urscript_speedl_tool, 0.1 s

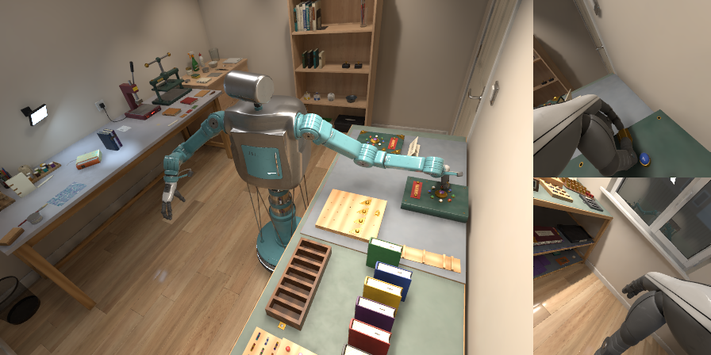R -577 886 921, 0 100 0, -37 0 -93, 96, tips 15 -12 123, 21 106 124, 4 106 125. L 695 962 959, 32 94 -13, -47 4 -88, 8, tips 18 -29 106, 18 -61 108, 6 -43 67. Base. Camera 1014, -10 63 77, 99 15 0

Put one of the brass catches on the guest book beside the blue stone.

speedl(in_tool([0.000, 0.000, 0.000, 0.00, 0.00, 0.00]), a=5) # right
rq_move(0) # right
set_thumb([0.000, 0.000, 0.000]) # right
set_index([0.000, 0.000, 0.000]) # right
set_middle([0.000, 0.000, 0.000]) # right
speedl(in_tool([0.006, -0.001, -0.019, 0.00, 0.00, 0.00]), a=5) # left
rq_move(224) # left
set_thumb([0.000, 0.017, 0.001]) # left
set_index([0.000, -0.013, 0.010]) # left
set_middle([0.000, 0.000, 0.000]) # left
set_base([0.000, 0.000, 0.00])
